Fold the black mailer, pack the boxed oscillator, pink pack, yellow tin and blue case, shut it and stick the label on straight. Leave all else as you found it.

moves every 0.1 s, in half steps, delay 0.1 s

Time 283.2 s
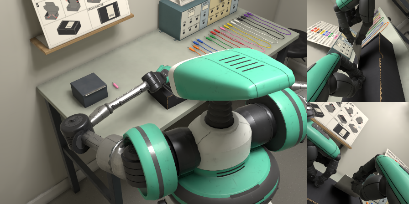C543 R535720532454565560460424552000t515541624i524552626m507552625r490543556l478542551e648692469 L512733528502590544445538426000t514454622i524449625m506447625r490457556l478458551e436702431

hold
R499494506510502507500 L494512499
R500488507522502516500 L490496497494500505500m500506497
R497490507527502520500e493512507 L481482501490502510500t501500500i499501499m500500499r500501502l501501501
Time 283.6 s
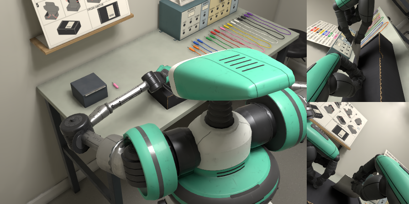C543 R535719533453561563463421549000t515541624i524552626m507552625r490543556l478542551e647692469 L512733528502590543445537425000t515454622i525448626m506447625r490457556l478458551e435702431

R495496504526500518500e487520509 L471468508487504517500t501514502i500489501m500489500r500501503l501502505
R494500502526500518500 L467466512482506523500t501520502i500479501m500483501r500502508l500501506
R497506502523502518500 L464472511480508527500t501521502i501484501m500483501r500501505l501501507
R496504505524502520500 L465474513478510528500t500515500i499488499m500489500
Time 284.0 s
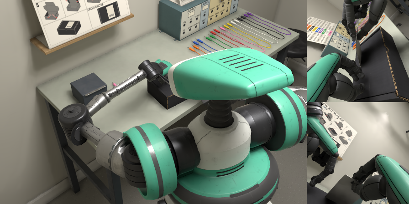C543 R534718534446542573474409534000t515541624i524552626m507552625r490543556l478542551e646696471 L506728529492594534439522424018t515468624i524436626m507435626r490459561l478460556e435694433

R495504506523502518500 L465476513479510525500r500500502l501501503
R497504502 L479484508487506517500r500500502
R497502500505500504500 Lr500500502
Lr500500502
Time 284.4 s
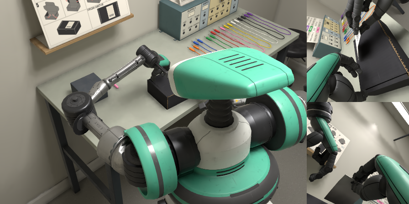C543 R533718535444528578484404523000t515541624i524552626m507552625r490543556l478542551e642702472 L500724530480595524433504426036t515479624i523428625m506427625r490459564l479461560e438686438

hold
L500500500
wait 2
R502498499
hold
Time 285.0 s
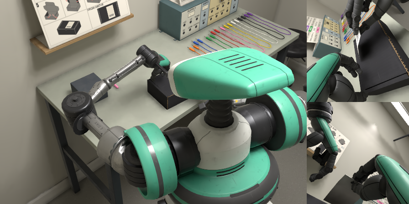C543 R533718535444528578484404522000t515541624i524552626m507552625r490543556l478542551e642702473 L500724530480595524433505426036t515479624i523428625m506427625r490459566l479461560e438686438

hold
hold
R493506507
R486512515
R490518510t501511496m499493497
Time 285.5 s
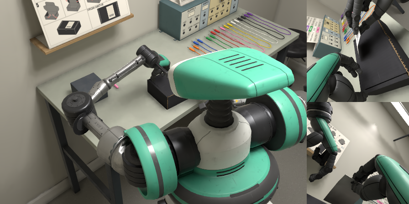C543 R533718536444528578484404522000t515541624i524552626m507552625r490543556l478542551e642702473 L500724530480595524433505426036t515479624i523428625m506427625r490459566l479461560e438686438

R497522500
R504524492
R506522491
R506522491
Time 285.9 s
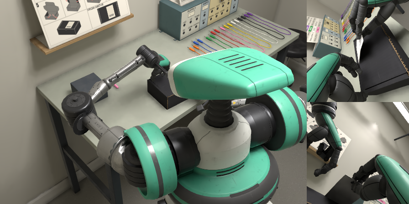C543 R532723536444528578484404522000t515541624i524552626m506551626r490543556l478542551e640705473 L500724530480595524433505426036t515479624i523428625m506427625r490459566l479461560e438686438

R504524492
R504524495e495502504
R502522496
R502512499
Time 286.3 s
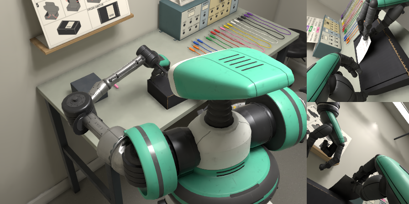C543 R533728535444528578484404522000t515541624i524552626m506551626r490543556l478542551e640706473 L500724530480595524433505426036t515479624i523428625m506427625r490459566l479461560e438686438

hold
hold
R502502499 L523500525
R503504498500498500500 L548502549e554492544
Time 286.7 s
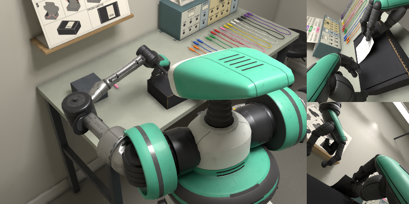C543 R533729535444528578484404522000t515541624i524552626m506551626r490543556l478542551e639706473 L500724530480595524433505426036t515479624i523428625m506427625r490459566l479461560e438686438

R504506499 L563504563
R506504501500498500500 L563502566
R504502499 L561502564500502500500
R502500499 L559504561
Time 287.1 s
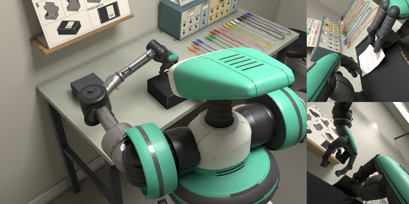C543 R534730535443528577484404522000t515541624i524552626m506551626r490543556l478542551e640706473 L511725542480595523433504426036t515479624i523428625m506427625r490459566l479461560e451685447

L546520546
L528534529503500500500
L511536512
L502528503
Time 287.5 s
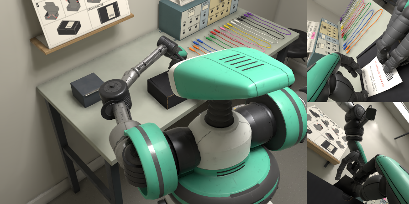C543 R534730535443528577483404522000t515541624i524552626m506551626r490543556l478542551e640706473 L520729551480595523432504427036t515479624i523428625m506427625r490459566l479461560e465686453

L500522500
L500518500
L500518500t500499500i501498501
Lt501495500i501500501m500502500r500500499l500500499
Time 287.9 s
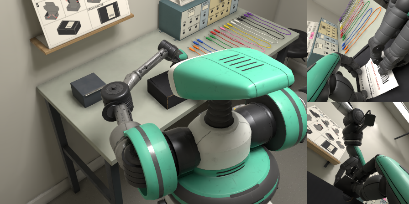C543 R534730534443528577483404522000t515540624i524551626m506551625r490543556l478542551e640706473 L521732551481595524432505427036t514479624i523429625m506427625r490459566l479461560e466688453

Lt501490499i501502500m500504499r500500497l500500497
Lm500504499l501500497
Lt502493499i501502500r500500497
Lt501500500i501501500m499500500r500500497l501499497
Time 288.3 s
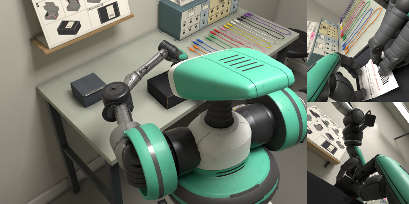C543 R534730534443528577483404522000t515540624i524551626m506551626r490543556l478542551e640706473 L521732552481595525432505427028t514473623i523430624m506431624r490459563l479461557e466689453

Lt501503501i501500501m500499501
Lt501504501i501499501m500498501r500499498l500499498
Lt501505501r500499500l499500500
Rt500506498i500497499m500497498 Li501498501m500498500r500500501l500500501
R500498500t499500500i500499500m500499500 Lt501505501r500500502l500500502
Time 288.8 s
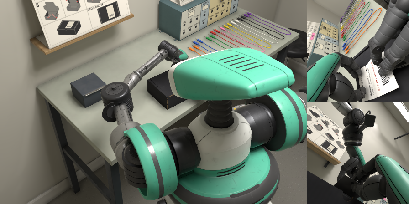C543 R534730534443528577483404522000t515540624i524551626m506551626r490543556l478542551e640706473 L521732552481595525432506427027t514472623i523431625m506430625r490459560l479460555e466689453

R501496502t500499500i500501500m500501500 Lt501505501r500501503l501500502
R500496503t500498500i500502500m500502500 Ll500500502
R500496503t500498500i501506501m500503500
Rt500498500i500504500m500504500 Lr500500501l500501501
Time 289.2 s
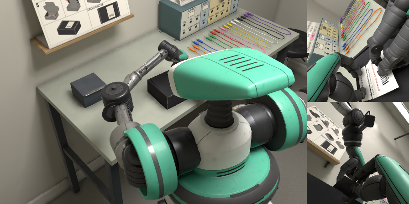C543 R534729534443528577483404522000t515538624i524552626m506552626r490543556l478542551e640706473 L521732552481595525432506427029t514473623i523431625m506428625r490460563l479460557e466689453

R500498503t500492500i500511501m500509500r500499502l500499501
Rt500491500i499508500r500497504l501498505 Lt501505501l500500501
R504498495t500491499i500505499r500498506l500499504 Lr500500501
R511500485t499494499r500499503
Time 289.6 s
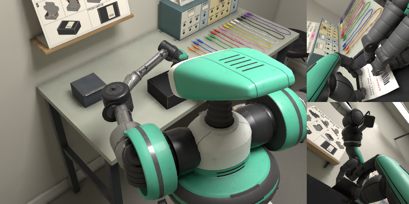C543 R534729535443527577483404522014t516532624i524562627m506560625r490542558l478540553e640706473 L521732552481595525432506427029t514473624i523430625m506428625r490460564l479461558e466689453

R518498477i500499499r500500502l500500502
R526496471t499502500r500500502
R533492471t500503501
R540488471t500505501r500500502l501500502
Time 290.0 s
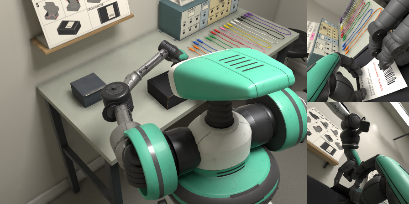C543 R537728530443528577483404522021t515526624i524562625m506562626r490540562l478540556e643703471 L521732551481595525432506427030t514474624i523431625m506428625r490460565l478460559e466689453

R552478477497502500500r500500502
R561470488493504497500t500503500r500500502
R566460506487508492500r500500502l500500501
R567454528483514487500
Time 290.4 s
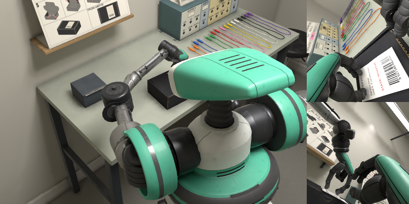C543 R547724525444530578483404524016t515531625i524562625m506562626r490540565l479540558e650694465 L521732551481595525432506427030t514474624i523431625m506428625r490460565l478460559e466689453

R554458530485514489500l500499501
R529478519491508494500
hold
hold
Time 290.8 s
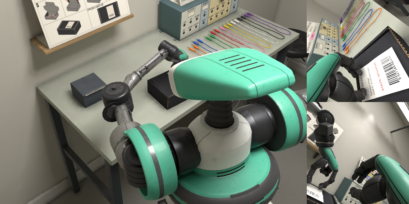C543 R558717529452541578479409535015t515532624i524562625m506562626r490540566l478539559e656681457 L521732551481595525432506427030t514474624i523431625m506428625r490460565l478460559e466689453

hold
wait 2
R499502506
hold
R498502504
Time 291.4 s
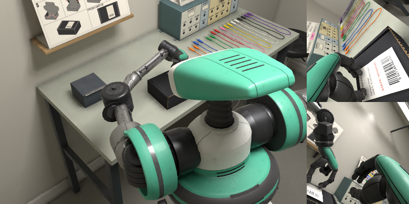C543 R558717529453541578479409535015t515532624i524562625m506562626r490540566l478539559e656681457 L521732551481595525432506427030t514474624i523431625m506428625r490460565l478460559e466689453

hold
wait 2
L494500499
L498486497e496484501
L507478485
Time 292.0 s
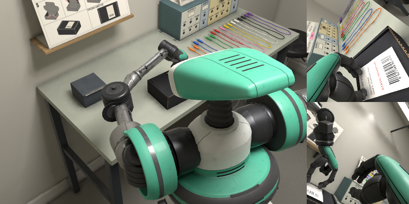C543 R558717530453541578479409535015t515532624i524562625m506562626r490540566l478539559e656681457 L521732551481595524432505427033t515477624i523429625m506428625r490460565l478460559e466689453

L520478470t500501500i500499500m500499500r500500501l501500501
L527492458t500501500
L527504458
L517518473
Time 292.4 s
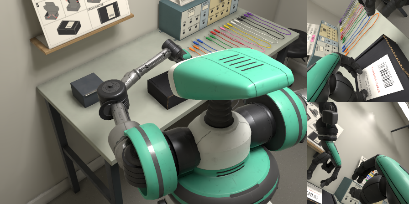C543 R558717530453541578479409535015t515532624i524562625m506562626r490540566l478539559e656681457 L525729545480595524432505427036t515478624i524428625m506428625r490460566l479460559e463686453

L507524490
L502526499
L502522499
L499518498
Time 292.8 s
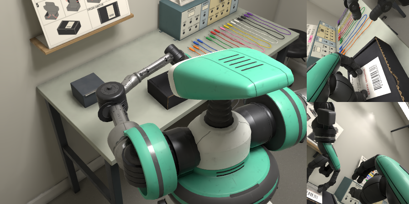C543 R558717530453541578479409535015t515532624i524562625m506562626r490540566l478539559e656681457 L526732543480595525432505427036t515479624i523429625m506427625r490460566l479460559e462688452

hold
hold
Li502499500
Lt502501500
hold
Li502499501
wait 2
L500500500498500501500
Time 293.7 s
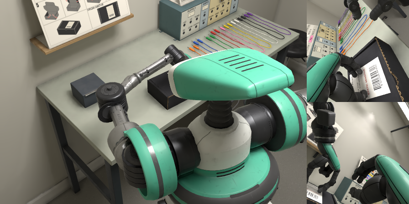C543 R558717529453541578479409535015t515532624i524562625m506562626r490540566l478539559e656681457 L526732543481595525432506427036t514479624i524428625m506427625r490460566l479460559e462688452

L500486497t502500501
L509478486e498480501
L519478471t499500500i499500500
L528490460
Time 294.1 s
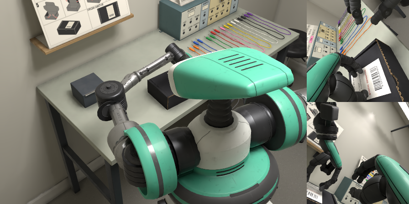C543 R558717530453541578479409535015t515532624i524562625m506562626r490540566l478539559e656681457 L528729542480595524432505427037t516479625i525427626m506427625r490460566l479460559e461687452

L528506460
L518518474
L506524491
L500526497
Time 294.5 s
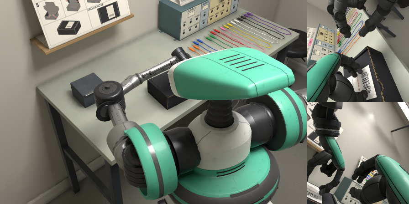C543 R558717530453541578479409535015t515532624i524562625m506562626r490540566l478539559e656681457 L532731535480595524432505427037t515479624i524427626m506427625r490460566l479460559e460686451

L499522498
L499518498
L497518500t501500500
Lt501500500
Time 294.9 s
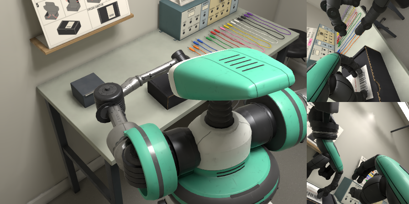C543 R558717529453540578479409535015t515532624i524562625m506562626r490540566l478539559e656681457 L532732535481595525432506427037t514479624i523427625m506427625r490460566l479460559e460688451

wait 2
R524474527487504492500t500497500i500503500m500503500 L498494501
R550450552477508485500t500492500i500508500m500508500 L494472499t502503501i502497500m500497500
R564432565470510482500t500487500i500513500m500513500 L485450489499496498500t501509500i501491499m500491500
R560436555471510484500t500483500i500517500m500516500 L472440471501492494500t500514500i500486499m500486500e458472483
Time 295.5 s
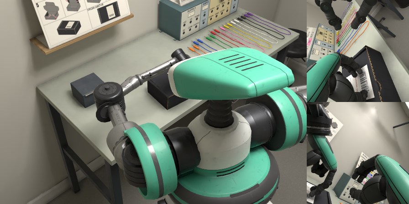C543 R563713535457549576476413542021t515529625i524565625m506565626r490540566l478539559e657675453 L532730535480595524432505427038t515479624i524427626m506427625r490460566l479460559e460687451

R538454532483506490500t500482500i500518500m500518500 L448450446501486492500t499514500i499486500m500486500e431478466
R515480511494502495500t500484500i500515500m500515500 L428464428501482487500i499492500e411490449
R501496502 L418472421501480484500m500496500e403500434
L417474419501480484500e406504425
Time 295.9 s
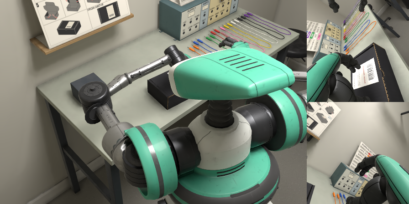C543 R571705542464561570472421555061t515509625i524585625m506585626r490540566l478539559e659667445 L523720526484596524439510421068t515494625i524411625m506411625r490460566l479460559e447683445

L418472418501480484500e417502419
L418472418501478484500e424500412
L418472418499478486500
L425476424499480486500
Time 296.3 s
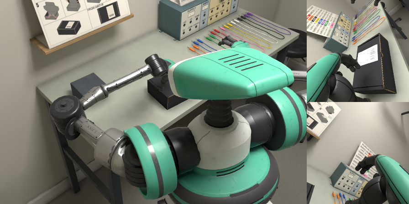C543 R571705542464562570471421555070t515504625i524589625m506589626r490540566l478539559e659667445 L506715510491596525453518414070t515496625i523411625m506411625r490460566l479460559e429683428

L450484452
L479494481
L499500498498498501500
hold
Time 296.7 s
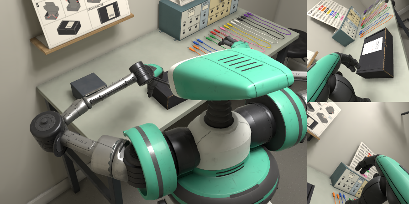C543 R571704541464562570471421555070t515504625i524589625m506589626r490540566l478539559e659667446 L496711499495597525462521410070t515496625i523411625m506411625r490460566l479460559e421684415

hold
hold
hold
hold
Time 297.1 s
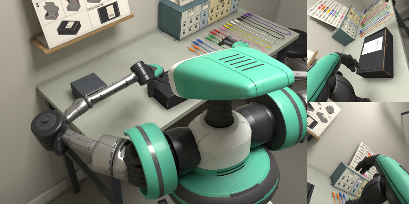C543 R571705542464562570472421555070t515504625i524589625m506589626r490540566l478539559e659667446 L496711499495597525463521410070t515496625i523411625m506411625r490460566l479460559e421684415

R500498497
hold
hold
hold
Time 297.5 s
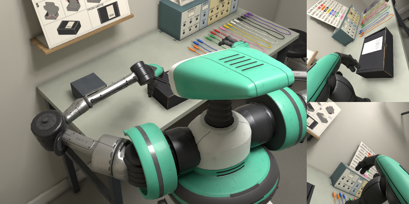C543 R571704541464562570472421555070t515504625i524589625m506589626r490540566l478539559e659667445 L496711499494597525463521410070t515496625i523411625m506411625r490460566l479460559e421684415

hold
hold
hold
hold
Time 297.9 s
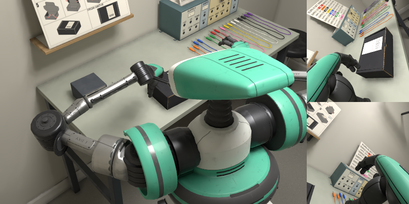C543 R571704541464562570472421555070t515504625i524589625m506589626r490540566l478539559e659667445 L496711499495597525463521410070t515496625i523411625m506411625r490460566l479460559e421684415

hold
hold
hold
hold
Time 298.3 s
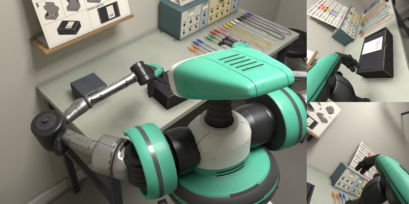C543 R571704541464562570472421555070t515504625i524589625m506589626r490540566l478539559e659667445 L496711499495597525463521410070t515496625i523411625m506411625r490460566l479460559e421684415

done
